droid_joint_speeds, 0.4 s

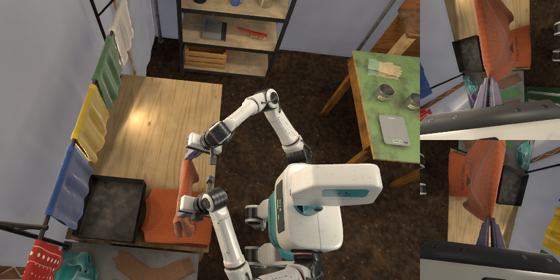R joints 137 30 -104 82 -71 90 -39, 537 -159 1233, 42 0 -91, 91 0 42, 5. L joints 123 17 -83 75 -85 102 -32, 537 77 1233, 41 1 -91, -91 1 -41, 5. Torso joints 349. Base. Camera 475 303 2304, -2 -46 -89, -100 -7 6

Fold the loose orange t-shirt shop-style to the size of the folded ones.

[-0.01, -0.01, 0.00, -0.01, -0.01, -0.01, -0.01, 0.97, 0.00, 0.00, -0.01, -0.02, -0.01, -0.01, -0.01, 0.97, 0.000, 0.000, 0.000, 0.000]
